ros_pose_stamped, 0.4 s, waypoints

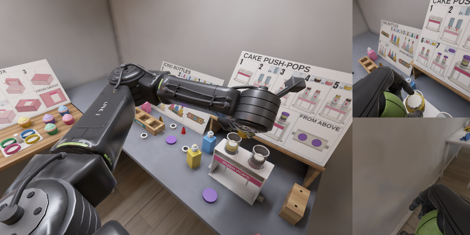R 518 -454 1047, 57 20 -80, 32 -95 0, 26, tips 15 18 124, 15 75 126, 6 43 74, -10 40 66, -21 39 59. L 503 159 1075, 42 -22 -88, -47 -88 -1, 17, tips 15 -24 124, 16 -69 125, 7 -44 66, -10 -41 59, -22 -41 54. Base. Head 42 38. Camera 87 56 1413, 59 53 -61, 67 -74 0
right_pose: {position: {x: 0.5185, y: -0.4538, z: 1.0470}, orientation: {x: -0.936, y: -0.152, z: -0.314, w: 0.053}}
right_gripper: {position: 0.0258}
right_thumb: {thumb_x: 0.0148, thumb_y: 0.0184, thumb_z: 0.1239}
right_index: {index_x: 0.0151, index_y: 0.0750, index_z: 0.1258}
right_middle: {middle_x: 0.0065, middle_y: 0.0434, middle_z: 0.0741}
right_ring: {ring_x: -0.0099, ring_y: 0.0404, ring_z: 0.0659}
right_little: {little_x: -0.0213, little_y: 0.0389, little_z: 0.0593}
left_pose: {position: {x: 0.5034, y: 0.1586, z: 1.0745}, orientation: {x: 0.941, y: -0.236, z: 0.236, w: 0.056}}
left_gripper: {position: 0.0174}
left_thumb: {thumb_x: 0.0155, thumb_y: -0.0240, thumb_z: 0.1240}
left_index: {index_x: 0.0155, index_y: -0.0689, index_z: 0.1249}
left_middle: {middle_x: 0.0066, middle_y: -0.0438, middle_z: 0.0664}
left_ring: {ring_x: -0.0099, ring_y: -0.0411, ring_z: 0.0594}
left_little: {little_x: -0.0217, little_y: -0.0407, little_z: 0.0540}
base: {forward: 0.0000, left: 0.0000, turn_left: 0.000}
head: {pan: 0.730, tilt: 0.658}

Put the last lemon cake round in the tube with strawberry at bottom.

right_pose: {position: {x: 0.5190, y: -0.4528, z: 1.0477}, orientation: {x: -0.935, y: -0.152, z: -0.315, w: 0.053}}
right_thumb: {thumb_x: 0.0146, thumb_y: 0.0178, thumb_z: 0.1236}
right_index: {index_x: 0.0151, index_y: 0.0749, index_z: 0.1258}
right_middle: {middle_x: 0.0057, middle_y: 0.0434, middle_z: 0.0742}
right_little: {little_x: -0.0210, little_y: 0.0390, little_z: 0.0594}
left_pose: {position: {x: 0.5092, y: 0.1414, z: 1.0487}, orientation: {x: 0.924, y: -0.294, z: 0.234, w: 0.072}}
left_gripper: {position: 0.0024}
left_thumb: {thumb_x: 0.0159, thumb_y: -0.0284, thumb_z: 0.1233}
left_index: {index_x: 0.0160, index_y: -0.0647, index_z: 0.1241}
left_middle: {middle_x: 0.0066, middle_y: -0.0438, middle_z: 0.0663}
left_ring: {ring_x: -0.0099, ring_y: -0.0411, ring_z: 0.0593}
left_little: {little_x: -0.0213, little_y: -0.0407, little_z: 0.0539}
base: {forward: 0.0000, left: -0.0002, turn_left: 0.000}
head: {pan: 0.728, tilt: 0.658}
